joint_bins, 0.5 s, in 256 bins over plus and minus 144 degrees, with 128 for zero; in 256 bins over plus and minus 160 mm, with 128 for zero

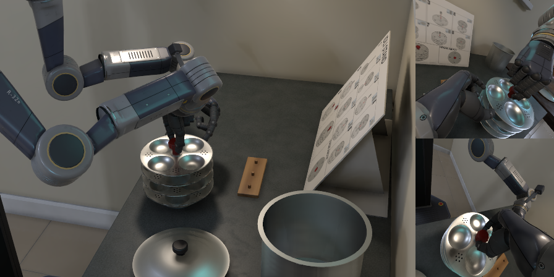R joints 3 51 -61 65 79 -86 -78, 413 77 150, 0 0 -100, -59 80 0, 15, tips 18 25 124, 15 66 125, 7 45 63, -10 43 56, -22 41 51. L joints 14 7 18 78 64 -89 -24, 433 160 121, -17 -85 -50, -98 19 0, 35, tips 15 -12 125, 15 -80 126, 6 -44 74, -10 -40 66, -21 -39 60. Torso joints 679. Base. Camera 719 -976 884, -18 81 -55, 98 20 -3

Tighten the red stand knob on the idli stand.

125 131 128 123 130 124 120 0 127 128 127 128 128 128 128 128 128 128 128 128 128 128 128 128 127 128 129 128 128 128 89 128 128 128 128 128 128 128 128 128 128 128 128 128 128 128 128 128 128 128
